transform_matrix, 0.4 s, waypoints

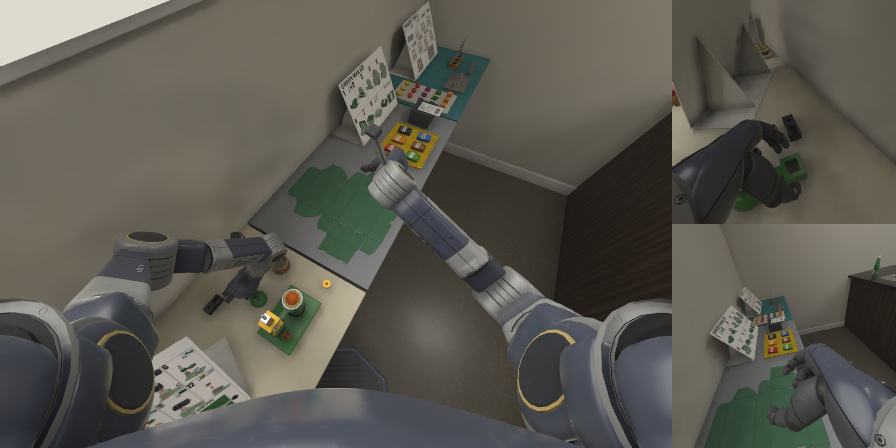R 602 -103 364, 59 42 -69, 58 -82 0, 34, tips 15 13 124, 15 80 125, 6 43 74, -10 41 65, -21 39 59. L 368 326 40, 21 37 -90, 86 -51 -1, 51, tips 15 -14 124, 24 -80 125, 6 -80 125, -10 -41 66, -22 -39 60. Base. Head 0 58. Camera 104 0 847, 53 0 -85, 0 -100 0
right matrix: 0.563 0.575 0.594 0.602 0.392 -0.818 0.420 -0.103 0.728 -0.004 -0.686 0.364; gripper: 0.034; thumb: 0.015 0.013 0.124; index: 0.015 0.080 0.125; middle: 0.006 0.043 0.074; ring: -0.010 0.041 0.065; little: -0.021 0.039 0.059
left matrix: 0.465 0.859 0.214 0.368 0.775 -0.512 0.370 0.326 0.428 -0.007 -0.904 0.040; gripper: 0.051; thumb: 0.015 -0.014 0.124; index: 0.024 -0.080 0.125; middle: 0.006 -0.080 0.125; ring: -0.010 -0.041 0.066; little: -0.022 -0.039 0.060
base: 0.000 0.000 0.000
head: 0.001 1.011

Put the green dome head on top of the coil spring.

right matrix: 0.562 0.575 0.594 0.602 0.393 -0.818 0.420 -0.103 0.728 -0.003 -0.686 0.364; gripper: 0.032; middle: 0.006 0.044 0.074
left matrix: 0.456 0.864 0.213 0.368 0.784 -0.503 0.363 0.327 0.421 0.001 -0.907 0.024; gripper: 0.052; little: -0.021 -0.039 0.059
base: 0.001 0.000 -0.001
